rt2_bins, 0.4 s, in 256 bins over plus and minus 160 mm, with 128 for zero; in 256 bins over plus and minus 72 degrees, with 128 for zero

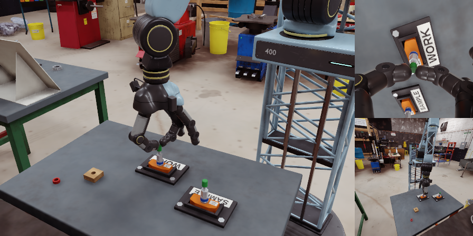R 605 -123 931, 1 0 -100, -99 16 -1, 5, tips 0 -16 158, 30 94 176, 0 12 160, -30 94 176. Camera 1070 360 1353, -66 -60 -46, -66 75 -2

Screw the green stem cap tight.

0 127 127 129 128 128 132 246 128 123 130 128 128 128 128 135 131 128 128 128
